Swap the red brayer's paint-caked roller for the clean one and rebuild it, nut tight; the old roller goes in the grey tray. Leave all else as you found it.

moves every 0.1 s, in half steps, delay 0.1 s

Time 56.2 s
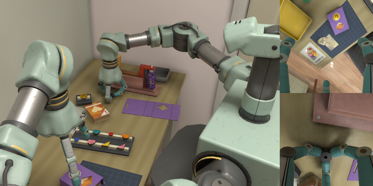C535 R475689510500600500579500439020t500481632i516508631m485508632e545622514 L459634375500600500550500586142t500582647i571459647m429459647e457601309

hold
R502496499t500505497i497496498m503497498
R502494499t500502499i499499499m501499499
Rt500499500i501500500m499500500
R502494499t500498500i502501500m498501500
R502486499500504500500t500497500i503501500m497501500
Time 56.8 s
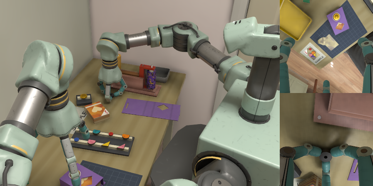C535 R475689510500600500579500439022t500480632i517509632m484509632e545622514 L459634375500600500550500586142t500582647i571459647m429459647e457601309

R503470500500510500500t500496500i504502500m496502500
R503440500500520500500t500492500i507504500m492505500
R504412499500528500500t500494500i506504501
R502386499500534500500
R504374499500536500500m498502500
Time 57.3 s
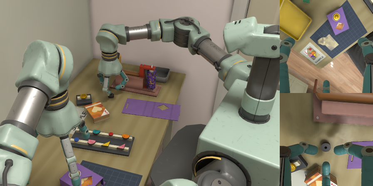C535 R475678510500600500571500430039t500472632i524513632m476513632e546617513 L459634375500600500550500586142t500582647i571459647m429459647e457601309

R520372504500538500500i501501500
R540378513500538500500
R571406523500536500500
R598436534500536500500
R618468541499536498500
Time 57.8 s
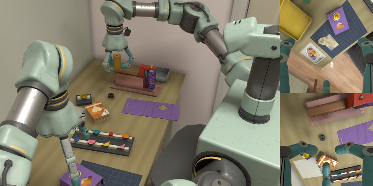C535 R482654513500600501549501413042t500471632i525514632m475514632e551603512 L459634374500600500550500586142t500582647i571459647m429459647e457601309

R626486544499536498500
R628496543499534498500
R621500541500530500500
R601512531500522500500
R576526524
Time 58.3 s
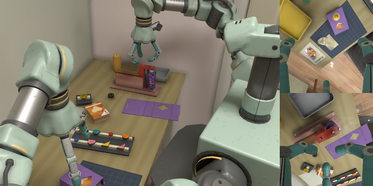C535 R508652522500600500526500403042t500471632i525514632m475514632e576603521 L459634375500600500550500586142t500582647i571459647m429459647e456601309

R543540513499506498500
R521548506
R506548500
R502540499
R502524499
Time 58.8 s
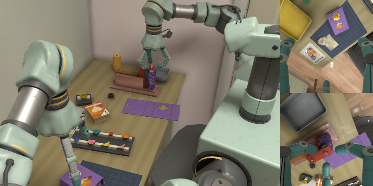C535 R516661525500600499522499402042t500471632i525514632m475514632e586609524 L459634375500600500550500586142t500582647i571459647m429459647e456601309

hold
hold
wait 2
Rt500506500i496498500m504498500
hold
Ri496498500m504498500
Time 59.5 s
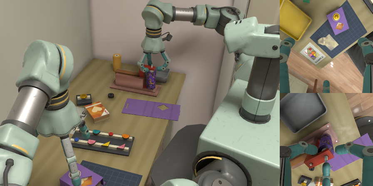C535 R516663525500600499522499402040t500472632i524514632m475514632e587611524 L459634375500600500550500586142t500582647i571459647m429459647e456601309

Rt500503500i496498500m504498500
Ri496498500m504498500
Rt500502500i496498500m504497500
Rt500503500i496498500m504497500
Rt500501500i496498500m500499500
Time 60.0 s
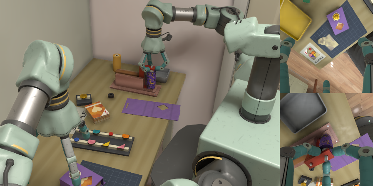C535 R516663525500600499522499402027t500478632i518510632m481511633e587611524 L459634375500600500550500586142t500582647i571459647m429459647e456601309

Rt500498500i498499500m499500500
Rt500501499i498499498m503498498
Rt500503498i498498498m506497497
Rt500503499i498499498m504498498
Ri498499499
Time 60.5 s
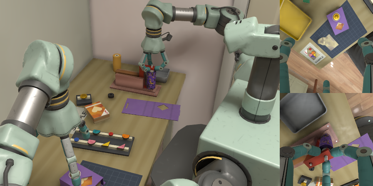C535 R516663525500600499522499402024t500479632i516509632m483510632e586611524 L459634375500600500550500586142t500582647i571459647m429459647e456601309

hold
Rm503498499
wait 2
R502488499
R502478499
R500468497
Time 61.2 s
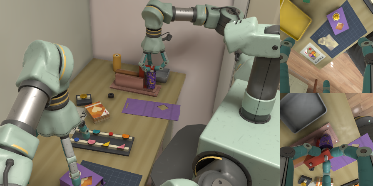C535 R516663525500600499522499402023t500479632i516509632m483510633e586611524 L459634375500600500550500586142t500582647i571459647m429459647e456601309

R500464497
R502460496
R503460497
R500452494
R497450484
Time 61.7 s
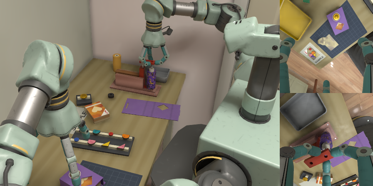C535 R516656525500600499522499402023t500479632i516509632m483510633e586607523 L459634375500600500550500586142t500582647i571459647m429459647e456601309

R489456454
R481470421m503497498
R475482392
R470492375
R469496370e440486486
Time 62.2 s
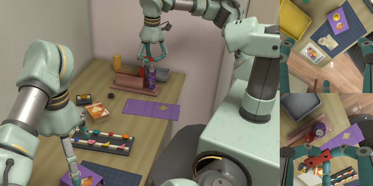C535 R513649514500600500522500402023t500479632i516509632m483510633e582602521 L459634375500600500550500586142t500582647i571459647m429459647e456601309

R469498368500500500500
R468498369t500503498i497499499m504497497
R468500369
R469514373
R471534382
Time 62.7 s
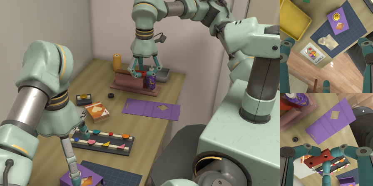C535 R506649485500600500522500402023t500479632i515509632m483510632e568600518 L459634375500600500550500586142t500582647i571459647m429459647e456601309

R479568406500500500500
R487596437
R495618467
R499626487
R503624497
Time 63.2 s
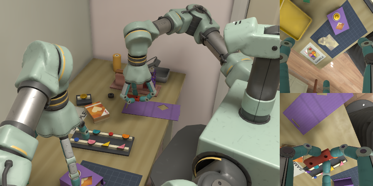C535 R501664467500600501522501402023t500479632i515509632m483510632e552608514 L459634374500600500550500586142t500582647i571459647m429459647e456601309

R504612502
R504586502
R503560500
R503538500
R503526500
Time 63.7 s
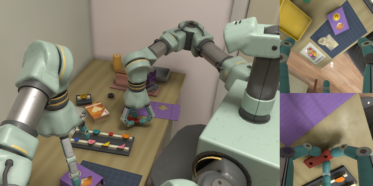C535 R501686467500600500522500402023t500479632i515509632m483510632e550622516 L459634375500600500550500586142t500582647i571459647m429459647e457601309

R503514500
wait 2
Rt500502499i498499499m503497498
R502498499t500501500i499500500m501499500
Rt500499500i501500500m499500500
R502496499t500498500i502501500m498501500
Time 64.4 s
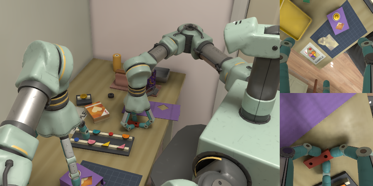C535 R501690467500600500522500402023t500479632i515509632m483510632e550625517 L459634374500600500550500586142t500582647i571459647m429459647e457601309

R503486500t500496500i503502500m497502500
R503472500t500495500i504503500m496502500
R503442500t500494500i508505500m494504500
R502412499
R502388499
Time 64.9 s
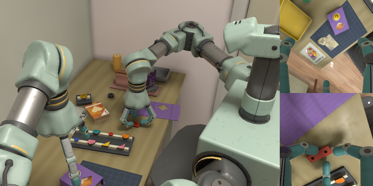C535 R501684467500600500522500402037t500472632i522513632m478513632e550622517 L459634375500600500550500586142t500582647i571459647m429459647e456601309

R503374500i502501501
R505372512m499500501
R509376529
R519400561
R526430591
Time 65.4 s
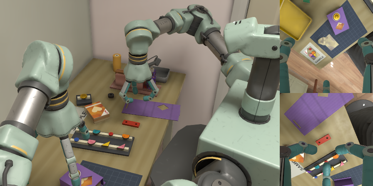C535 R502658470500600501522501402042t500471632i525515633m475515633e554607515 L459634374500600500550500586142t500582647i571459647m429459647e457601309

R533462614
R536482623
R537494627
R537498627
R535498626
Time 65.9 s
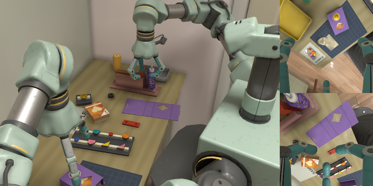C535 R508652494500600500522500402042t500471632i525515633m475515633e571603520 L459634375500600500550500586142t500582647i571459647m429459647e456601309

R534498624
R533500620
R531506608
R523520578
R515536548
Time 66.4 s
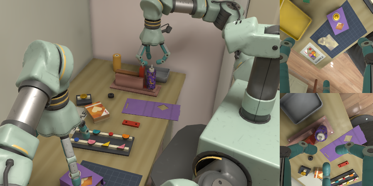C535 R515652520500600500522500402042t500471632i525515633m475515633e584605522 L459634375500600500550500586142t500582647i571459647m429459647e457601309

R507548520
R504552507
R502548499
R502540499
R502524499
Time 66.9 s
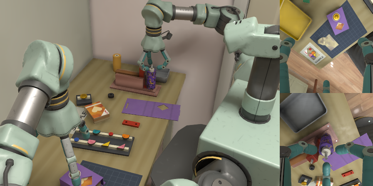C535 R516663525500600500522500402042t500471632i525515633m475515633e586610524 L459634375500600500550500586142t500582647i571459647m429459647e456601309

R502510499
hold
hold
Rt500505501i496498500m504498500
Rt500506501i495497500m505497500
hold
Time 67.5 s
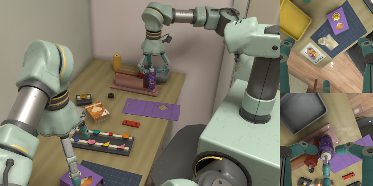C535 R516665525500600501522500402038t500473633i523514633m477514633e587612524 L459634375500600500550500586142t500582647i571459647m429459647e456601309

Rt500504500i495497500m505497500
Ri495497500m505497500
Rt500503500i495497500m505497500
Rt500503500i495497500m505497500
Rt500504500i495497500m505497500
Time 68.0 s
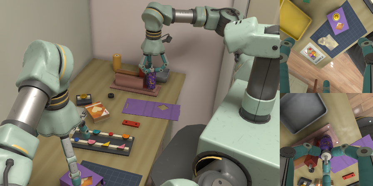C535 R516665525500600500522500402023t500479633i516509633m484509633e587612524 L459634375500600500550500586142t500582647i571459647m429459647e456601309

Rt500504500i495497500m505497500
Rt500505499i500500499m500500499
Rt500501499i497498498m503498498
Rt500502497i494497495m506496495
Rt500502497i493496495m508495495
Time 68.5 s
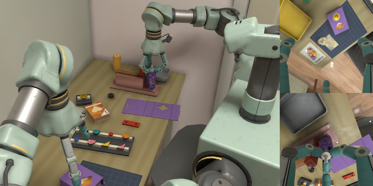C535 R516665525500600500522500402018t500482633i514508633m486508633e586612524 L459634375500600500550500586142t500582647i571459647m429459647e456601309

Rm506496496
Ri495497497
hold
Rt500504498
hold
R502496499 Lt500496500i496502500m504502500
R502488499 Lt500488500i489506500m511506500
R502478499 Lt500488500i490506500m510506500
R502468499 Lt500490500i491506500m509506500
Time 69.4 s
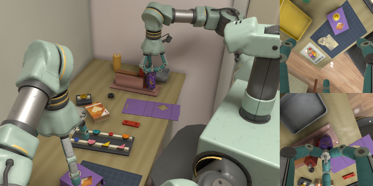C535 R516665525500600500522500402016t500482632i513507632m487507633e587612524 L459634375500600500550500586137t500577647i566462647m434462647e456601309

R502462499 Lt500494500i491506500m509506500
R502460499 Lt500495500i490506500m510505500
R502458499 Lt500495500i490505500m510505500
R502460499e493474492 Lt500494500i490505500m510505500
R505458496 L503498500t500492500i490505500m510506500
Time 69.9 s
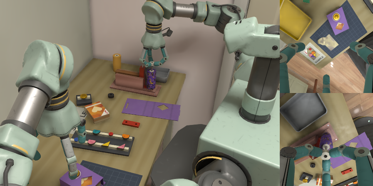C535 R516658525500600501522501402016t500482632i513507632m487507633e586608523 L459634375500600500550500586105t500564647i551471647m449471647e456601309

R516454491 L504498510502500499500t500492500i490506500m510506500
R535452483 L507500526506498498500t500491500i490506500m510506500
R566472469 L511500552509496495500t500492500i496503500m504503500
R589504459 L517502578515496492500t500492500i496502500m504502500
R591550461 L522502601518494490500t500490500
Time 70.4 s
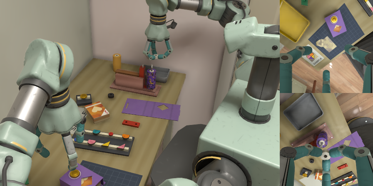C535 R521649522500600501522501402016t500482632i513507632m487507633e591603522 L460635379501600503550497587076t500551647i537478647m463478647e455601312

R572588469 L525504616522494489500t500496499i492505498m508505498
R542618482 L524504622525492486500t500483496i476514492m524514492
R518628490 L523506623528492486500t500497499i497502499m503502499
R506628495 L521506622528492486500t500500501i507496502m493496502
R502616496 L524506622526492488500
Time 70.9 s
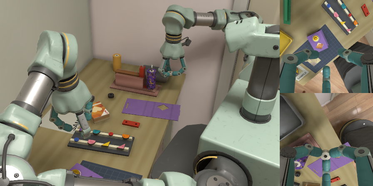C535 R534668517500600501522501402016t500482632i513507632m487507633e604616524 L465636404509598518544479587041t500536645i522487643m478487643e449607330

R502592496 L526504621526492488500
R502566499e497520503 L526504621528492489500e491550590
R502542499 L524504622529492488500
R502526496 L524506622529490488500
R502514496 L523506621528490489500
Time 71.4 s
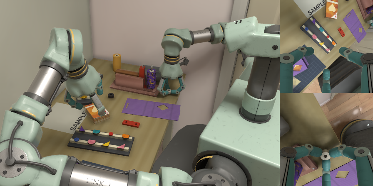C535 R534688517500600500522500402016t500482632i513507632m487507633e604623525 L470637432517591538536459584064t500541647i534480647m466480647e446616349

L523506621528492489500
L524504622529492491500
R500496497 L526504621529492491500
L526504621529492491500
Re493502501 L524506622529490491500e528556584
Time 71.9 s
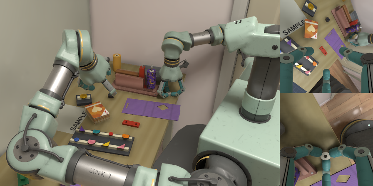C535 R535690517500600500522500402016t500482632i513507632m487507633e604624525 L475638459521580556527440575064t500541647i534480647m466480647e448626367

L524506622529490491500e534558585
L525506619527492492500
L524504612526492493500
L522504601523494496500
Ri496496498 L517502578519494497500
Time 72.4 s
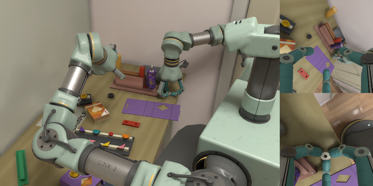C535 R534690517500600500522500402016t500482632i513507632m487507633e604624525 L480640487522566572518425563064t500541647i534480647m466480647e455636385

L511500552511496498500
L507500526
hold
hold
hold
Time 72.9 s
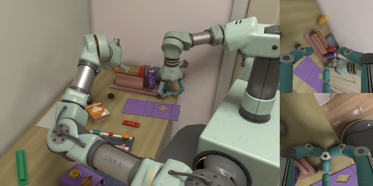C535 R534690517500600500522500402016t500482632i514506633m487507632e604624525 L483640499521559578515420557064t500541647i534480647m466480647e460639392

Ri494498497
L500496497
Rt500502499i497499498m503498498 Lt500495500i495503500m505503500
R502496499t500499500i500499500m501500500
Rt500498500i502500500m499501500 Lt500495500
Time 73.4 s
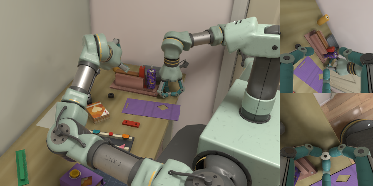C535 R534690517500600500522500402017t500481632i514507633m487508633e604624525 L482640499521559578515420557060t500538647i532481647m468481647e460639392

R500494497t500497500i503501500m498501500 Lt500495500i495503500m505503500
R500488497t500497500i503502500m496502500 Lt500495500i495503500m505503500
R500476497t500493500i508505500m491505500 Lt500495500
R500452497t500488503i513509502m485508502 Lt500495500i495503500m505503500
R500420497m488507502 Lt500495500i495503500m505503500
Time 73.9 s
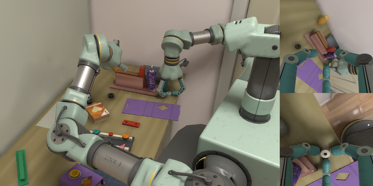C535 R534687517500600500522500402031t500475633i520510633m481511633e604624525 L482640499521559578515420557044t500530647i526485647m474485647e460639392

R500392497e499458496 Lt500495500i495503500m505503500
R500372497t500498500e495448494 Lt500495500i495503500m505503500
R489366502500500500500e482436492 L503500503t500495500i495503500m505503500
R470370511e461434492 L506506513t500495500i495503500m505503500
R443394523 L512514535t500495500i495503500m505503500
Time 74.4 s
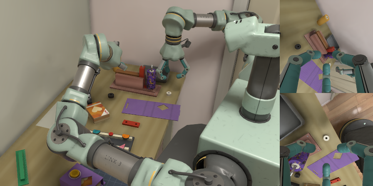C535 R533664517500600500522501402051t500467635i529516635m471517635e604615524 L483640499521559578515419557027t500523647i518489647m482489647e460639392

R415428534 L517524559t500495500i495503500m505503500
R412470537500500500500 L522532577t500495500i495503500m505503500
R428510531 L525536587t500495500i495503500m505503500
R458536518 L527538585t500495500i495503500m505503500
R481552506 L528540584t500495500i495503500m505503500
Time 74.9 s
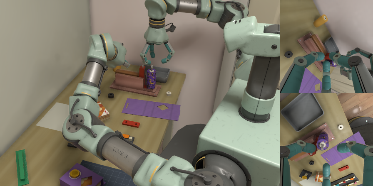C535 R518654524500600500522500402051t500466635i529516635m471517635e589605523 L486647514521560577515420558011t500515647i511494647m489494647e468640402

R494558500 L525544574t500495500i495503500m505503500
R500560497 L520544559t500495500i495503500m505503500
R500556497 L513546545t500495499i496502499m504502499
R500548497 L510544533t500496500i497501499m503501499
R499534496 L508542525t500496498i493504496m507504496
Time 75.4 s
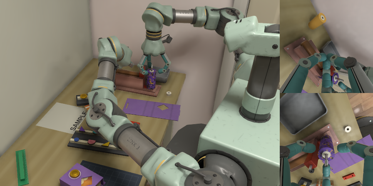C535 R516667525500600500522500402051t500466635i529516635m471517635e587612524 L490657529521560578516420557000t500509647i507496648m493496648e481640414

R502516496 L506538516t500496498
L505526509t500496497i492504496m508504496
L504514502
hold
hold
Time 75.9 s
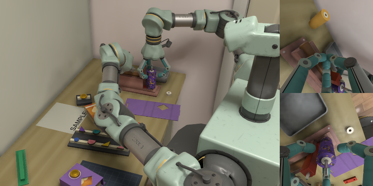C535 R516671525500600500522500402051t500466635i529516635m471517635e587614525 L491664533521559578516419557000t500508647i506497648m494497648e486643418

hold
Li493504496m506504496
Li494504496
hold
L503492492t500495498
L502492490
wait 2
L502498496502500499500
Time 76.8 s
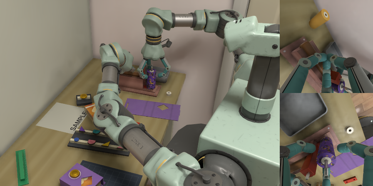C535 R516671525500600500522500402051t500466635i529516635m471517635e587614525 L491663532521559578516420557000t500508647i506497647m494497647e486643417

Lt500496498
Rt500503498i497499498m503498498
R500498497t500506498i496498498m504498498 L502500496i494503497m506503497
Ri496498498m504498498 L503506495
Rt500502499i497498499m503498499 L503512495
